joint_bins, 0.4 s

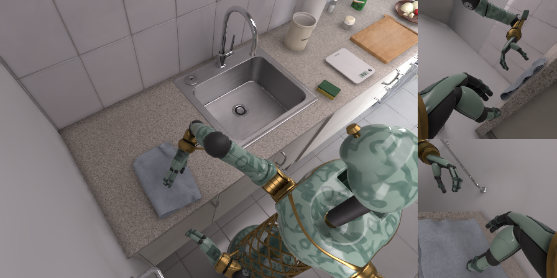R joints 139 33 -73 104 -94 90 30, 293 -423 978, 33 11 -94, 88 33 35, 70, tips 13 -3 104, 18 80 105, 3 80 105. L joints 61 3 83 86 -63 19 -55, 354 -226 939, 26 -77 -58, -18 55 -81, 26, tips 12 -20 105, 18 -58 105, 3 -58 105. Torso joints 685. Camera 453 -81 1867, -35 -39 -85, -80 60 5

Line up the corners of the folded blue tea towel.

100 106 141 104 127 101 167 221 128 128 128 128 128 128 128 128 128 130 129 126 134 140 132 118 81 128 128 128 128 128 128 128 128 128 128
